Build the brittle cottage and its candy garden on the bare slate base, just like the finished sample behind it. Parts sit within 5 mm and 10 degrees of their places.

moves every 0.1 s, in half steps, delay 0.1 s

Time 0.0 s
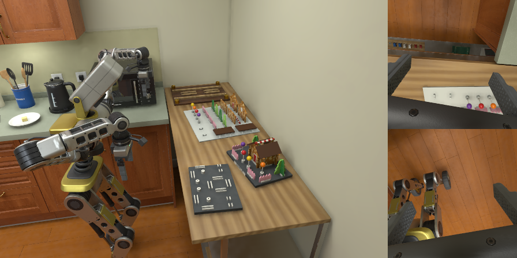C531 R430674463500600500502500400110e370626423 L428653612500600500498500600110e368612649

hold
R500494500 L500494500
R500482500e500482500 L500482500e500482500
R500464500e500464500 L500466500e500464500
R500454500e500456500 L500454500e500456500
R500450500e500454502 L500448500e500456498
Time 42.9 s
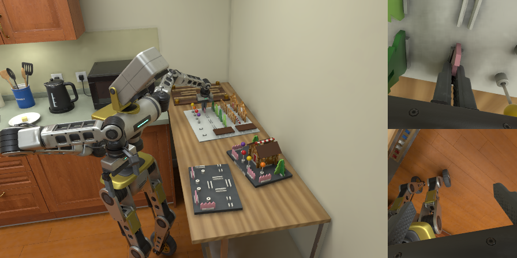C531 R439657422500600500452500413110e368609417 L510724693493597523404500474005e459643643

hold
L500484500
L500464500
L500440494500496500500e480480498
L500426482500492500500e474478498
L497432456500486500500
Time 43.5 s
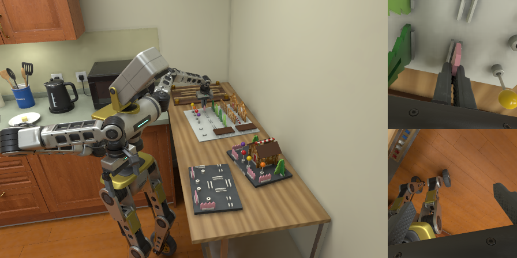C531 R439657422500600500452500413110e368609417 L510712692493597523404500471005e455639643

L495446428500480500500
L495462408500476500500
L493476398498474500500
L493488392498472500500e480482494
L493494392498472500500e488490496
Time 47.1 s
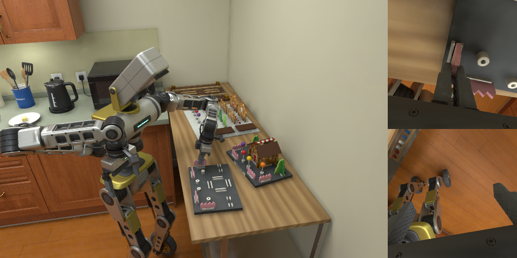C531 R439657422500600500452500413110e368609417 L502717527476597498511500401005e517669601

L500514500
L500516502
L500514500
L500510500
hold
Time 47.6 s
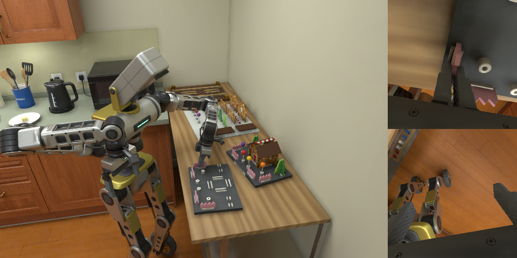C531 R439657422500600500452500413110e368609417 L502721527476597497511500401005e517670601

hold
hold
L500500500500500500515
hold
hold
hold
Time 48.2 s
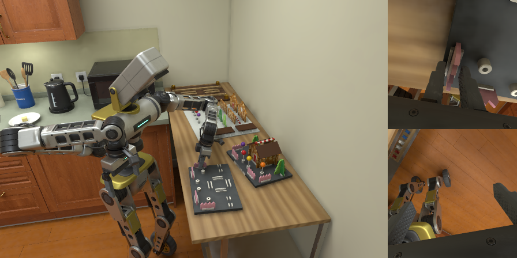C531 R439657422500600500452500413110e368609417 L502721527476597497511499401020e517670601

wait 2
L500484500
L500466504
L500456518
L500456538
L499462566500498500500
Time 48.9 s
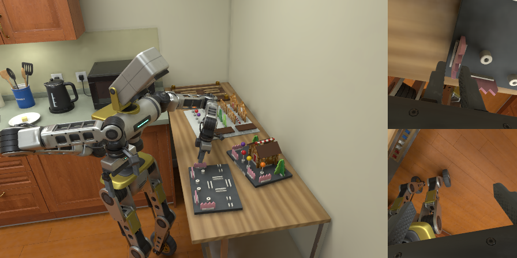C531 R439657422500600500452500413110e368609417 L502712532476597497511499401020e516666605

L499472590500496500525
L499480602500496502500
L499486604500496502500
L499490604502496500500
L499492606502496500500
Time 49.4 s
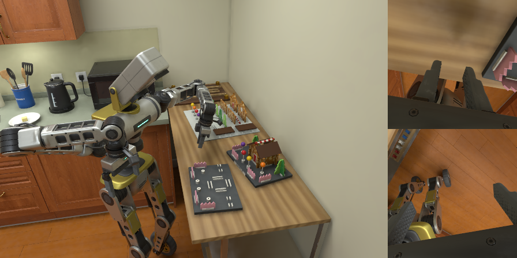C531 R439657422500600500452500413110e368609417 L501707559476597496515499401045e495650630

L499494606500496500500
L501494606500496500500e391442543
L501496606502496500500e396450529
L501498606502496500500e404454517
L499498606502496500500e414460507
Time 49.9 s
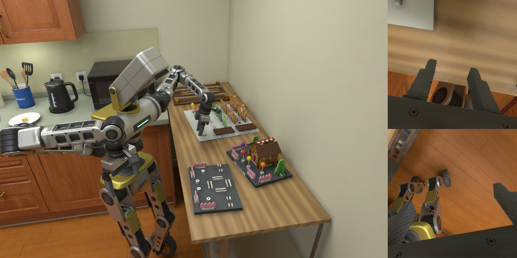C531 R439657422500600500452500413110e368609417 L501706588476597495519500402045e466634641

L499496604500496500500e422470503
L499498606500496500500
L499500606
L499500604502496500500
L501498604e468498498
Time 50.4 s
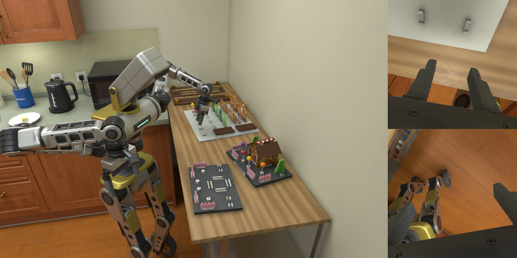C531 R439657422500600500452500413110e368609417 L501705617476597494523500403045e449627640

L501500606502496500500
L499500604500496500500
L499500598
L501500586502498500500
L501502564
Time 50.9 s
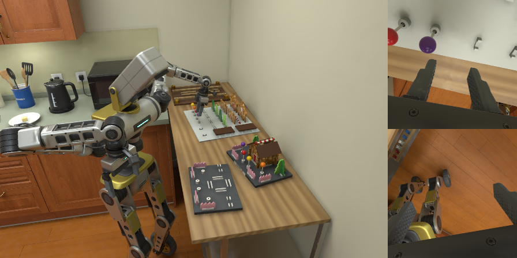C531 R439657422500600500452500413110e368609417 L501705645477597493526499403045e446628640

L501502540
L500500518
hold
L500500500
hold
L500502500
L500514502e502508502
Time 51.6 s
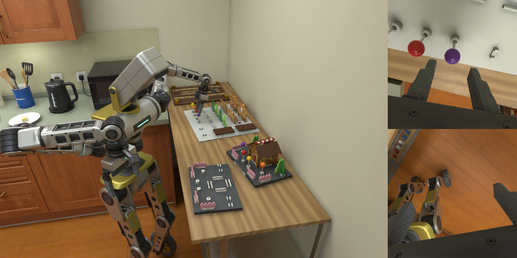C531 R439657422500600500452500413110e368609417 L501705650477597494526500403045e447628640

L500526504500498500500e504514504
L500534502e508512504
L500536500e510512504
L502528500
L500514500
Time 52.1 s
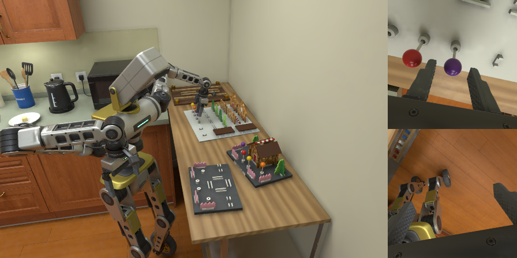C531 R439657422500600500452500413110e368609417 L501713650476597494527500404045e449632641

L500506500
hold
L500500500
L500500500500500500475
hold
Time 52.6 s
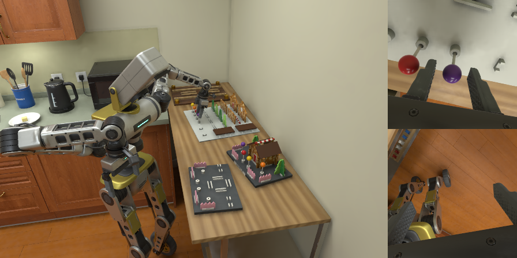C531 R439657422500600500452500413110e368609417 L501714650477597494527500404042e449632641

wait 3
L500500500500500500496
hold
hold
L500482500
L500466498
L500466488
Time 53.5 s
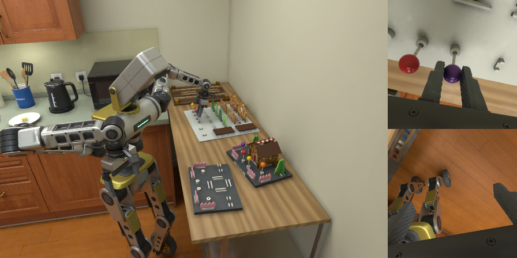C531 R439657422500600500452500413110e368609417 L501712650477597494527500404023e448630641

L500476470
L501482442500502500500
L503486416e496494498
L503488398500502502500e502498500
L505488392498504502500e512502502
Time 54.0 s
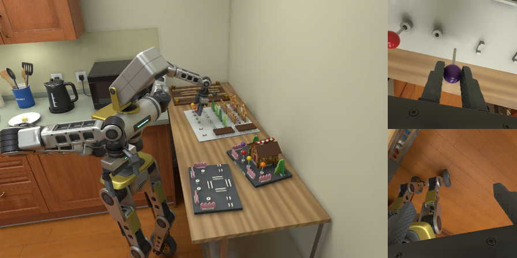C531 R439657422500600500452500413110e368609417 L501706635477597495526501403023e447628640

L505488390498504500500
L505488390500504500500
L503488390500504502500
L503490390500504502500
L505490390e568528501
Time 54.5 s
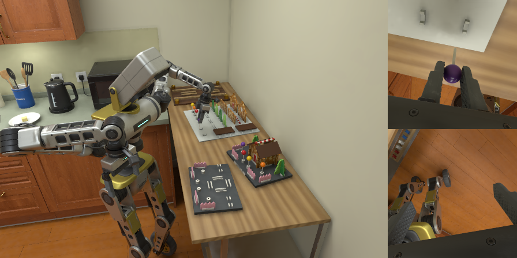C531 R439657422500600500452500413110e368609417 L502702605475597496522502402023e457629641

L505490390498502500500e576538499
L505490390498504500500
L503490390500504500500
L503492390500504500500
L505492390
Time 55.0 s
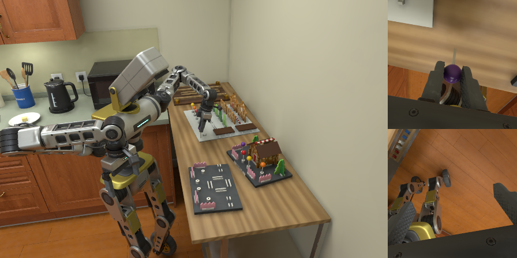C531 R439657422500600500452500413110e368609417 L503700574475597497518502402023e483642637

L505494388500502502500
L503494388500504502500
L503496388500504500500
L505498388500504500500e587550391
L503502388500504500500e573536385
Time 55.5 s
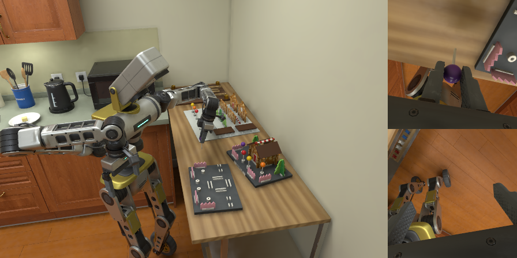C531 R439657422500600500452500413110e368609417 L505698544474597498515502401023e513661612

L503506390500504500500
L503516404500504500500
L501526420e525512424
L499530452e514496462
L500530482
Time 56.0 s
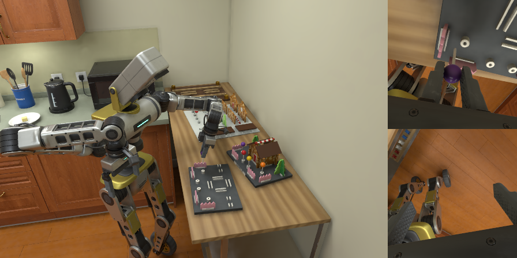C531 R439657422500600500452500413110e368609417 L505702518474597500512503401023e523665588

L502518496
L500508500
L500500500500502500500
hold
hold
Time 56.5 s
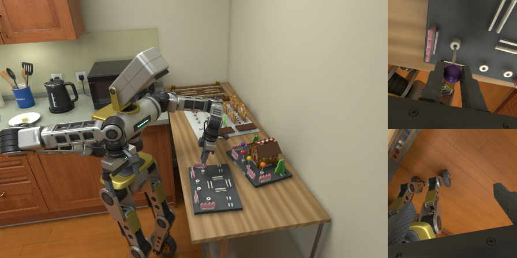C531 R439657422500600500452500413110e368609417 L506705517474597500511503401023e523666588

L498502500
L496504500498500500500
L496506500
L498510500
L500518500
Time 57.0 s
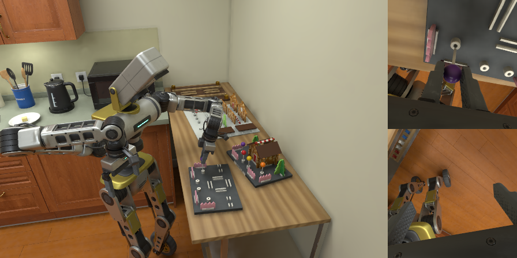C531 R439657422500600500452500413110e368609417 L505707517474597499511502401023e523667588

L500526500
L500524500
L500516500
L500508500
hold
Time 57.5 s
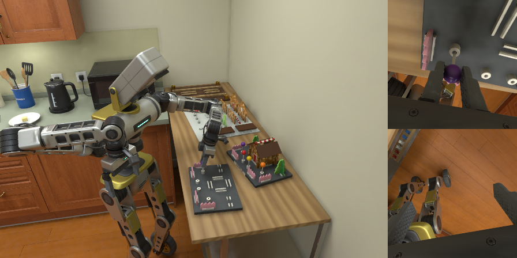C531 R439657422500600500452500413110e368609417 L505712517474597499511502401023e522669589

hold
L500502500500500500516
hold
hold
hold
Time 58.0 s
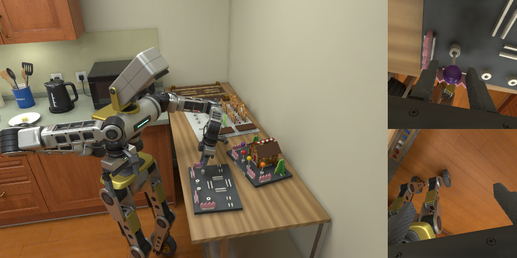C531 R439657422500600500452500413110e368609417 L505712517474597499511502401039e522669589

hold
hold
hold
L500482500
L500464504
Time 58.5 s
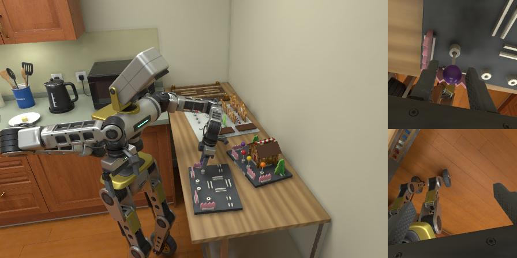C531 R439657422500600500452500413110e368609417 L505711517474597499511502401039e522668589

L498452516
L498448534500498500500
L497458564
L495470590500498500506
L495482602500496500500
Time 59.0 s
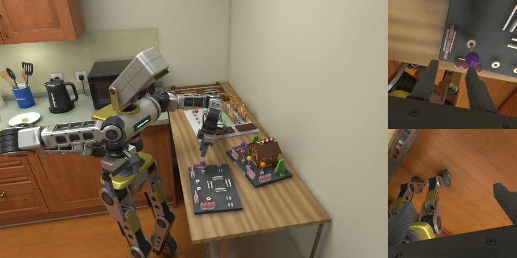C531 R439657422500600500452500413110e368609417 L504699530475597498512502401045e519662602

L495490606500496500500
L495496606
L493498606500498500500
L493500606500496500500
L495502606500496500500
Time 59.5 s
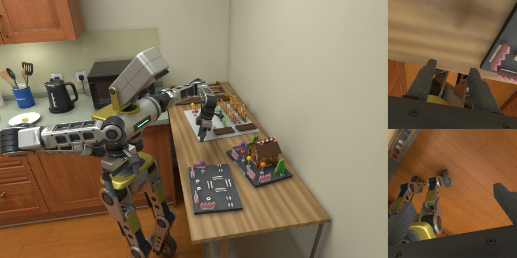C531 R439657422500600500452500413110e368609417 L502698560475597497516501401045e495650630

L495504606502496500500
L495504608502496500500e385446543
L495504608500496500500
L495506606
L495508606500498500500
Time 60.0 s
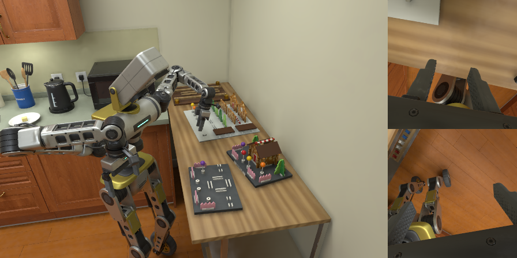C531 R439657422500600500452500413110e368609417 L501699589475597496519500402045e464635641

L495508606500496500500e420476501
L495506606e430484499
L495508606502498500500e444488497
L495508606502498500500e458490495
L495508606500498498500e464494494
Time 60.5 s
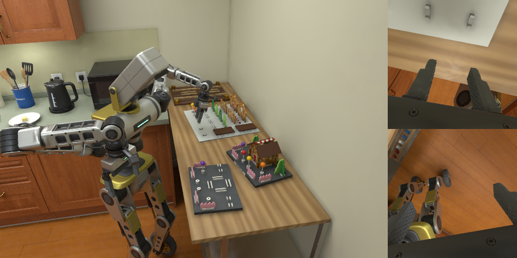C531 R439657422500600500452500413110e368609417 L500701618475597495522500402045e446630641

L495508606500496498500e474500496
L495510606e486506500
L495510606502498500500
L495510604502498500500
L495510596500496500500
